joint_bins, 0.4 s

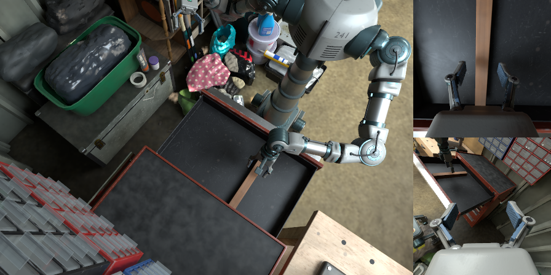R joints -17 34 69 126 -67 88 -61, 294 -436 1185, 75 61 -25, 65 -62 43, 96. L joints 63 27 -75 98 48 -87 66, 534 78 930, 33 0 -94, 0 -100 0, 66. Torso joints 437. Base. Camera 878 47 2055, -28 -19 -94, -57 82 1

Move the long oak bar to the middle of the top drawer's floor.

128 128 128 128 128 128 128 255 123 122 120 106 122 147 122 175 128 128 128 128
